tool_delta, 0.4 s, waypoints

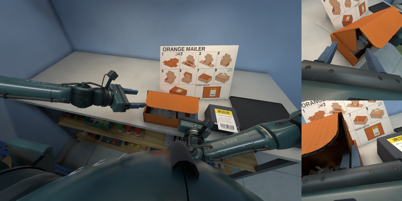R 192 401 310, 26 9 96, 96 4 -26, 2. L -53 352 334, 77 49 41, 45 4 -89, 72. Base. Camera 507, 0 74 67, 100 0 0

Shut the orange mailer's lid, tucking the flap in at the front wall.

R499501501499500499498 L548491482468463527538 B500500500
